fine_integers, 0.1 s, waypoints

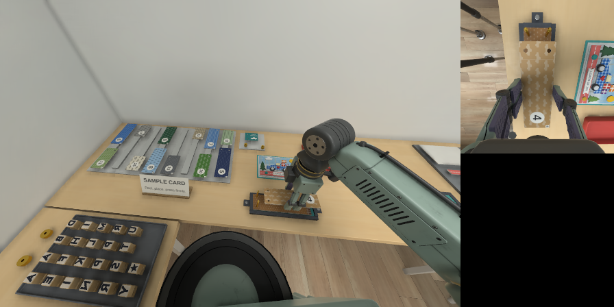R 450 -214 881, 1 0 -100, 99 -16 1, 55. Base. Head -4 48. Camera 235 -5 1333, 67 -5 -74, -7 -100 0
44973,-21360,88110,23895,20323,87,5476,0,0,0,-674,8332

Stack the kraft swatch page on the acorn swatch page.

45025,-21358,88205,24049,20108,94,4691,-17,-30,1,-683,8328
